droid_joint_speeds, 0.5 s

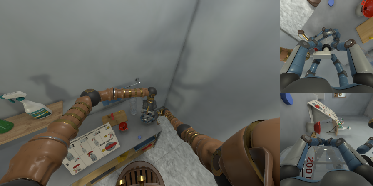R joints 34 30 -54 34 113 -99 -80, 579 -97 133, -16 99 1, 69 11 71, 4, tips 0 -18 174, 5 -4 173, -5 6 173, -20 2 171. L joints 4 70 -100 84 71 -80 14, 589 -164 236, 0 2 -100, -34 94 2, 46, tips 0 33 179, 33 0 179, 0 -32 179, -33 0 179. Torso joints 574. Base. Camera 118 -14 1038, 67 -9 -74, -14 -99 0

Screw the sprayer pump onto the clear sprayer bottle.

[0.00, 0.00, 0.00, 0.00, 0.00, 0.00, 0.00, 1.00, 0.000, 0.000, 0.000, 0.000, 0.000, 0.000, 0.000, 0.000, 0.000, 0.000, 0.000, 0.000, -0.01, -0.04, -0.02, -0.05, -0.03, 0.04, -0.02, 0.93, 0.000, -0.022, -0.010, -0.035, 0.000, -0.015, 0.000, 0.034, -0.015, 0.033, 0.000, -0.015, 0.000, 0.000, 0.000, 0.000]
